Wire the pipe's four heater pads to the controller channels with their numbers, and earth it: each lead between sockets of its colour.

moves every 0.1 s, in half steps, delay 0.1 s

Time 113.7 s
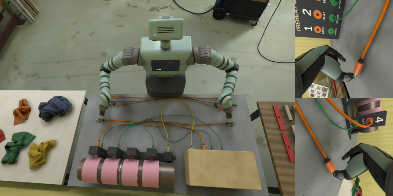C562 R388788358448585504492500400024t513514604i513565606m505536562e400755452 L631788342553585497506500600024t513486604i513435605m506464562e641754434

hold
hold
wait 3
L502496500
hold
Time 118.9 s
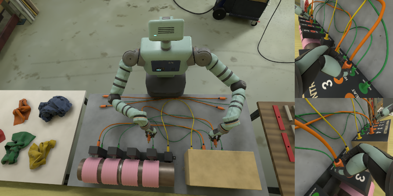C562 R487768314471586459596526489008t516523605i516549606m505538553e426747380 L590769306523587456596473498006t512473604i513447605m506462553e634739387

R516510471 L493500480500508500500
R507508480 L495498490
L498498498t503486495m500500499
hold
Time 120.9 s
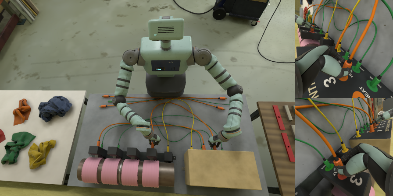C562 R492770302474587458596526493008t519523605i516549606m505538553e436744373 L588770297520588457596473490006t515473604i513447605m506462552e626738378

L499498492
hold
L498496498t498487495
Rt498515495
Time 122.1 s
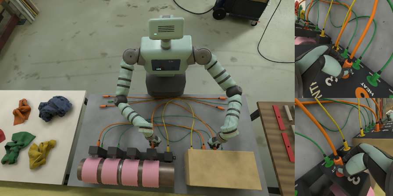C562 R491769300468585457594533496006t520526604i513550606m505538553e439741370 L588770295527586457594466492005t516472604i514447605m506462553e624736374

R483498487498500464500t496527488i506471484 L505498486502500536500
R487500487499500484500 L501500488501500514500
R495502486499502516500 L495498490497498484500
R499502490500502534500 L493498492496498466500t499475489i504528486m500500499
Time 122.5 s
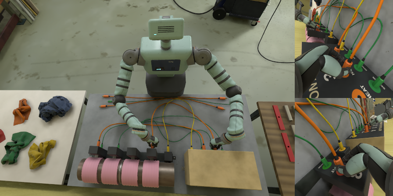C562 R490770299482588457598518496006t519526604i513550606m505538553e435745374 L589770294514590458598480492005t515472604i514446605m506462553e624738376

R501502490503502538500 L493500490498500464500
R497500490501502516500 L497498490499500484500
R491498491499502486500e493516511 L503498490501500514500
R492498495497500480500 L504498494501500520500
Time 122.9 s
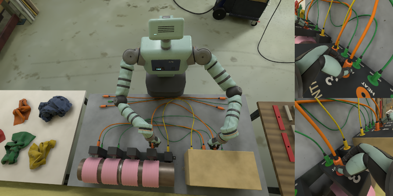C562 R491770299468585458594533496006t520525604i514550605m505538553e439740370 L588770294528586457594466492005t516472604i514447605m506462552e623736374

R496498500497500490500 L500498500501498510500
R498500500 L498498502
hold
hold
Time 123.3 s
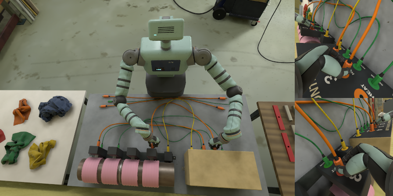C562 R491770300474586457596526496006t519525604i513550605m505538553e437743372 L588770295522588457596473492005t514472604i514447605m506462552e625737375

R498498500t499519493i503481492 L498498500t499482493i503519492
R498498502t500505499i501495499 L498496502t500496499i501505499
R496490506t500499500i499500500 L498490504t500501500i500499500
R493478515t499499500i498501500 L501482510t500501500i499499500
R486466525500502500500t499498500i499501499 L505470518498500500500t499502500i499499500
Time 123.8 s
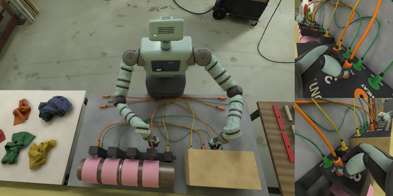C562 R491769300474586457596526496008t519524604i514552606m505538553e437743372 L588770295522588457596473492007t515474604i515446606m506462552e625737376

R474458536500506498500t500497500i500500499 L510462529496496500500t500503500i500499499
R459460549500514498500t499493500i500506499m500500502 L517460539492486503500t500509500i500496499m500501502
R448464554500524498500t497493500i500509500m500500503 L523462543488476505500t499509500i499493499m500501506
R440468556502530498500t495495500i499508500m500499504 L531466548484470505500i499495500m499501507
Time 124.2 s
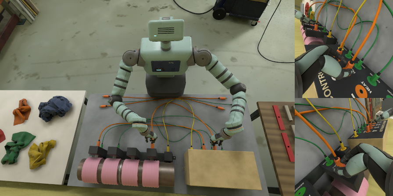C562 R485762307473587458596526490012t518521604i513554605m505538553e429742375 L591763300523587456596473498011t514477604i514443605m506463553e631734381

R430474559502534498500m500500505 L538470552484468505500m499500507e549498571
R424480563500536498500m500500505 L542476555484468507500t499501500
R420484564500536498500m500500505e434490555 L546482557485468509500m500500503
R418488564500536498500t499500500m500500502e436488560 L548486557485466509500
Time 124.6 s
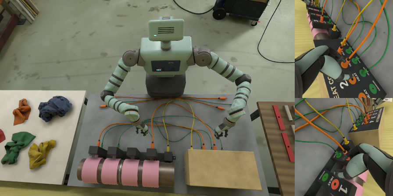C562 R471756320465587465591524467021t514516604i513562605m505537559e413739384 L599757311530582452595479524020t513483604i513438605m505464560e643733397

R418492564500536498500m500500502e438484564 L548490557486466507500
R416496564500538500500m500500501e439480572 L550496557489466509500
R414500562498538500500e443478580 L552500557491466509500e512514583
R414504562496538500500e448478588 L554506556493466509500
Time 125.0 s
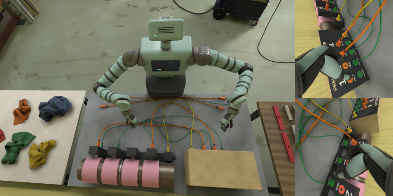C562 R453755334458587475579522443021t513516604i513562605m505537562e399736399 L611755323537579452586490550020t513483604i513438605m505464562e650732416

R412510564496538500500e452476595 L554512556493464509500
R412514562494538500500e461476601 L554518554495464508500
R412516562494540500500e471478602 L554522552497464508500
R414522560494540500500e481486604 L551528549499464508500
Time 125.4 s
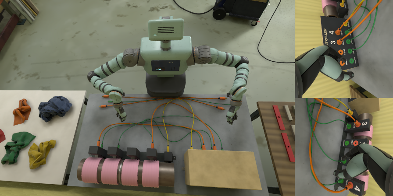C562 R434757348453587484560519422021t513516604i513562605m505537562e389731421 L623758336544579458571499571020t513483604i513438605m505464562e649738434

R416528558492538501500e493498605 L549536547501464508500
R418534558490538501500e505516604 L547544543501464508500
R420540556490538501500e517532599 L543548539503464508500
R423550551490538501500e528544592 L536554534504464506500
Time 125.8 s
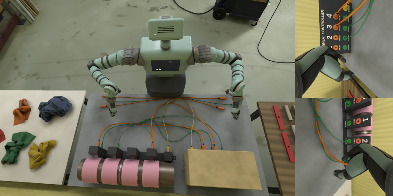C562 R415764361450586493536513407021t513516604i513562605m505537562e387732444 L634765346548582469549504587020t513483604i513438605m505464562e644746447

R429558549490538501500e540552582 L530560526504466506500
R441568540490536501500 L523564518504468506500
R454574529490534501500 L515562513506468504500
R471570518492528501500 L508554505506472502500
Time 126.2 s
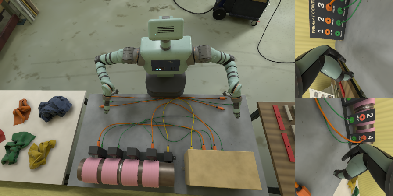C562 R400776371450587500509505401021t513516604i513562605m505537562e394742462 L641779353550585484524503597020t513483604i513438605m505464562e636755452

R487560511494522500500 L504544500504478502500
R496534504496514500500 L500524500
R498510502 L500506500
hold
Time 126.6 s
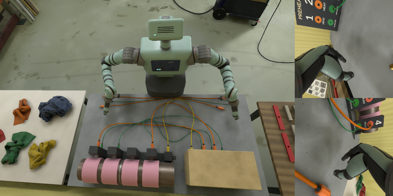C562 R397789374451587504492500400021t513516604i513562605m505537562e402752466 L642789354550586495509501600020t513483604i513438605m505464562e631762450

hold
hold
B491502500
B476504500
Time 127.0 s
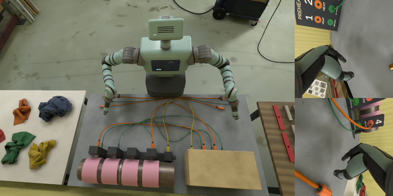C562 R396789374451587504492500400021t513516604i513562605m505537562e402752467 L642789354550586495509501600020t513483604i513438605m505464562e631762450

B462506500
B454507500
L503494514 B454507500
B462506500
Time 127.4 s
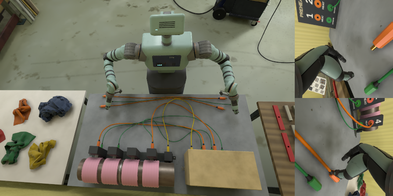C562 R400789388451587504492500400021t513516604i513562605m505537562e406752482 L645789368550586495509500600020t513483604i513438605m505464562e634762466

B478504500
hold
hold
hold
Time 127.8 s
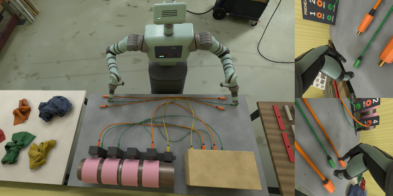C562 R403788401450587504492500400021t513516604i513562605m505537562e408752491 L649788381550586494509501600020t513483604i513438605m505464562e637762475

hold
hold
R503494510
hold
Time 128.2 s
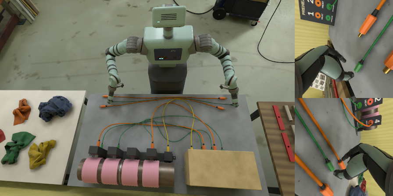C562 R402789399451587504492500400021t513516604i513562605m505537562e408752492 L648789378550586495509500600020t513483604i513438605m505464562e637762475

hold
hold
R500498498
R500504502t500505500i500494500 L498504502500502500500t500495500i500504500
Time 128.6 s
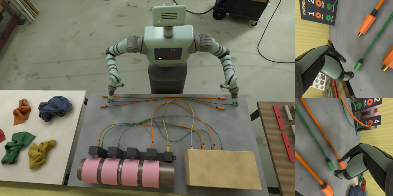C562 R402789399451587504492500400021t513516604i513562605m505537562e408752492 L648789379550586495509500600020t513483604i513438605m505464562e637762475

R500518504 L494518504500506500500
R500526504i500494500 L494528504500508500500
R500526502t499504500i500494500 L496528502500508500500t500496500i500504500
R502522502t499504500i500494500 L498524500t500497500i500504500
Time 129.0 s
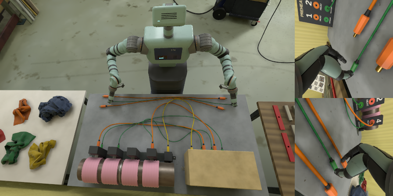C562 R402793399451587504492500400014t513520604i513557606m505537562e409754492 L647793379550586493513500599014t513479604i513441605m505464562e636762477

R500518500t500504500i501494500 L498520500t500497500
R500512500t500504500i501494500 L500512500t500497500i500504500
Rt500504500i501494500 L500504500t500496500i500504500
Rt500504500i501493500 Li500504500
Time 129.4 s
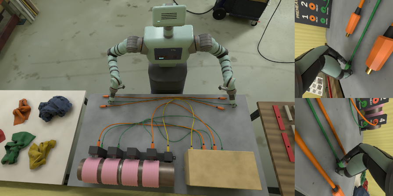C562 R402797399450587504492500400007t513524604i513551606m505537562e411755492 L647797379550586492514500599009t513476604i513445605m505464562e635763478

Rt500502500 Lt500496500i500504500
Rt500503499i501493497 Lt500495500i500505500
Rt501508498i502490496m500500498 Li501505500
Rt501511496i502487494m500500497 Lt501500500
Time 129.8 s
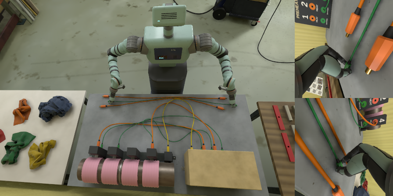C562 R402797399450587504492500400005t512526605i513549607m505537562e411755492 L647797379550586492514501599005t512473605i513448606m505464562e635763478

R500492500i502488495 L502494502t501496499i501505499
R504476498t501512497i502488496m500500497 L500482500t501492497i501508497m500500498
R508462493502494502500t501509498i501492498 L498470496502504500500t501489497i501509497m500500497
R513460489504486502500t501506499i501495499m500500497 L496466494506512498500t501493498i501505498
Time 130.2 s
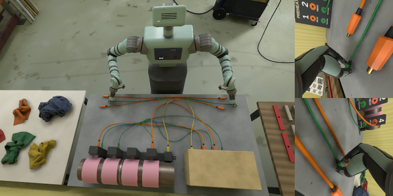C562 R403795399451587504492500400004t512526604i513547605m505537559e410755492 L647796379550586492514501599003t512472605i513450606m505464562e635762477

R521460481506478502500i501494498 L491464489510520495500t501495499i501504499m500500497
R528460472510472501500i501493498m500500498 L487460483512526495500m500500497
R536464468510470501500 L482462475512530495500t500496499
R539470461510468501500 L480466469512530495500
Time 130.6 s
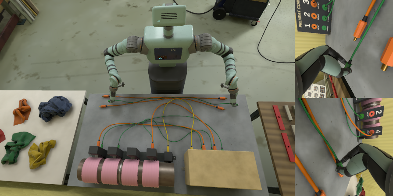C562 R407787395449586501508505400004t512526605i513548606m505537556e404749487 L645788377551585491528494596003t513472605i513449606m505464558e643756473

R543474459510466501500 L478470465512530497500
R545478457510466499500t501507498 L475474462512532497500
R545482457510466499500 L473480462510532495500t500495498i500505498
R545486457510466499500t501508498i501492497 L473484462510532495500m500499499
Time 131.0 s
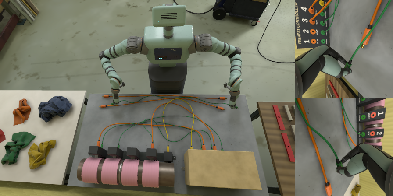C562 R417781385448585494532513406004t512526605i513548606m505537556e398745474 L640782369551585486549484585003t512472605i513449606m505464557e650747463

R545488455508466499500t501509498i501491497m500500499 L473486460510532497500
R545490455508464497500t502510497i502490496m500500498 L473486458508532497500t501494498i501506498
R545492455506464498500t502512497i502489496 L473490460508532497500t501493498i501507498m500500499e498492446
R545494455504466498500t502513496i502488496 L473494460508534497500i501506498m500500498e492500446
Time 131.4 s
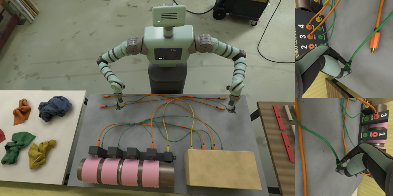C562 R427779375451586487556520419004t512526605i513548606m505537555e397742460 L634780359550584480568476569003t512472604i513449605m505463556e653742450

R545494455504466500500m500501499 L473496458506534498500i501507498
R545496453504464500500 L475498458506532498500t501492498i501508498
R543500453504464500500t501511497 L475500458506532498500t501491497i501509497m500500499
R543502453502464500500 L475502458504532498500t502489497i502510497
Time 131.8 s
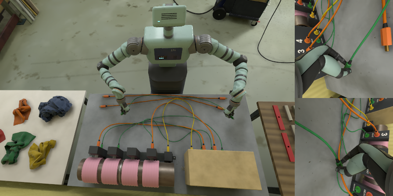C562 R437779364456587478575523438004t513527604i513548606m505538553e399744447 L628779349546584473582470548003t512472604i513450605m505463554e651741438

R543502451502466500500e528518444 L477502457502532496500m500500499
R541502451502466500500 L479504457502534496500
R539506451500464500500 L479506457502534496500t501490497
R537508449500464500500 L479508457502532496500
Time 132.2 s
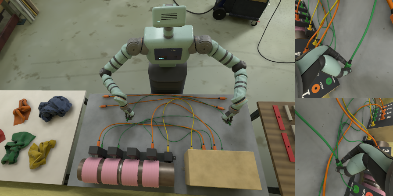C562 R447780352463587469589524461004t513526604i513548606m505538553e405746434 L623781338540584464591467525002t513471604i514449605m505463553e647743427

R533510450500466502500 L481510459502530496500
R527512452498468502500 L483512461500530496500
R521512456498474502500 L488512465500524496500t501492498i501509497
R513514461498482502500 L492510468500516496500t501491497i501510496
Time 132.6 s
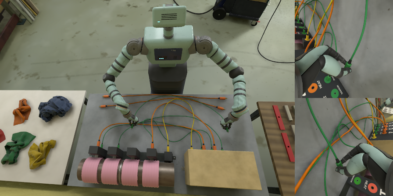C562 R455784340471587460596525486004t513526605i513548606m505538553e413748422 L618784328533584456593464502002t513471604i514449605m505463553e640744416

R508512471500490500500 L495508478500510496500t501492498i501509497
R503504488500496500500 L497502490t500495498i500505498
Rt501509498i501491497m500500499 L500496500t500496499i500504499m500500501
Rt501506499i501494498m500499500 Lm500500502
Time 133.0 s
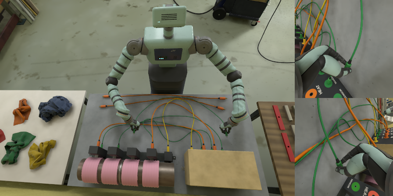C562 R457786333474587458596526495004t513526605i513548606m505538553e418748417 L617787323531583454592462494003t513471604i513449605m505463553e635744410

Rm500499501
Rm500499502 Lt500496499m500500502
Rt501507498m500500502
R498498502
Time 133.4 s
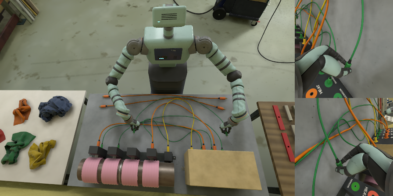C562 R457786333474587458596526495004t513526605i513548606m505537554e418748417 L617786323531583454592462494003t513472604i513449605m506463555e636744411

hold
hold
hold
B507502500
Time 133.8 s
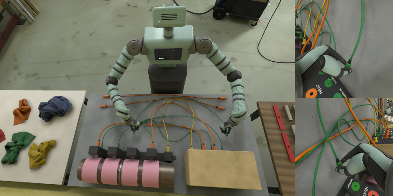C562 R457786333474587458596526495004t513526605i513549606m505537555e418748417 L617786323531583454592462494003t513472604i513449605m506463556e636744411

B521505500
B536507500
B544509500
B545510500
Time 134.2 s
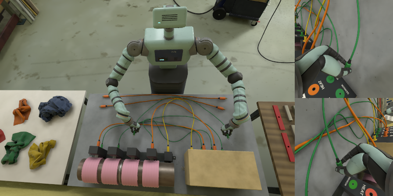C562 R458785326474586457596526494004t513526605i513549606m505537555e419748408 L618785316531582453592462495003t513472604i513449605m506463556e636744402

B539509500
B527506500
Rt499506499m500500501 B511502500
hold
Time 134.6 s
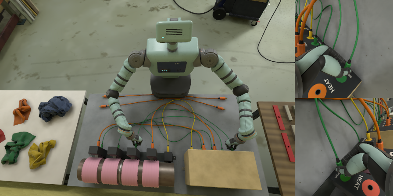C562 R461788305474587458596526495004t514526605i513549606m505537555e421748392 L621788295531583455592462494003t513472604i513449605m506463556e640744385

hold
Lt499496499i501506498
hold
hold
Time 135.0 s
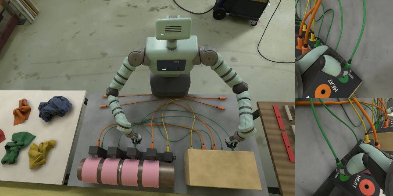C562 R460786309474586457596526494004t513526605i513549606m505537556e421748391 L621785299531583453592462494003t513472604i513449605m506463556e640744385

L500500498
hold
hold
hold
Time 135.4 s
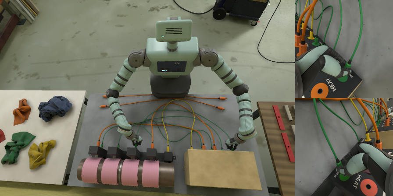C562 R461787307474587458596526495004t513526605i513549606m505537556e421748391 L621787296531583454592462494003t512472604i513449605m506463556e639744385

hold
hold
R501498490498500500500 L499498490
R501496484 L499498484
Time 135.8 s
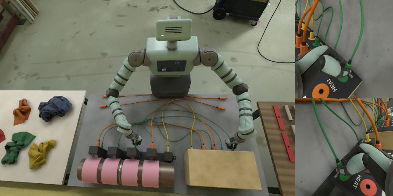C562 R460786307474587458596526495004t513526605i513549606m505537556e421748391 L621787297531583454592462494003t512472604i513449605m506463556e639744385

R499496486498500500500 L497498486
R499496490 L497496490
R504496494 L494496496
R506494496t500507498i501493498 L492494499
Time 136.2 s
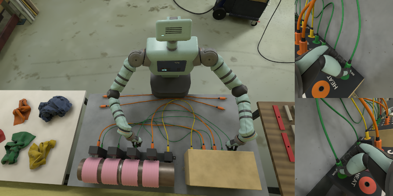C562 R461786304474586457596526494004t513526605i513548606m505537556e423748389 L621787293531583454592462494003t513472604i513449605m506463556e637744382

R502492496t499508497i501492497 L498490496t499494498i501506498
R494490498t499509497i502491497m500500499 L504488496502500500500t498495499i501504499
R490496499t499510497i502489497m500500498 L508494497t498494498i501505498
R488504499t499511496i502488496 L510504497i501507498m500500499
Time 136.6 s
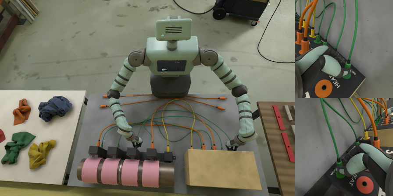C562 R461785303474586457596526494004t514526605i513548606m505537556e424747388 L620785293531583454592462494003t513472604i513449605m506463556e636743380

R496508498t499512496i501487495m500500498 L504510500t499492498i501508498
R504508496t500512496 L496510498i501509498m500500498
R506500496i502488496 L492500497t500490497i501510497
R506492494i502489496m500500499 L492492497
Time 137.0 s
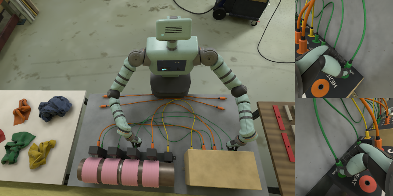C562 R460787303474586457596526494004t513526604i513547606m505538554e424748388 L621787293531583454592462494003t512472604i514450605m506463555e636744380

R499494492 L496492494m500499499
R495498492 L501496492
R493498492
hold
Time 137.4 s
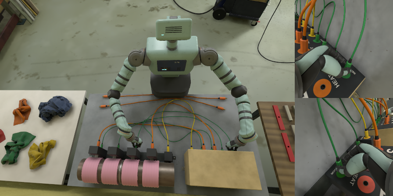C562 R461786303474586457596526494003t515527604i514548606m505538553e424747387 L621786292531583455592462494003t513471604i513450605m506462553e635743379

R498500494t497511497i502487496
hold
hold
hold
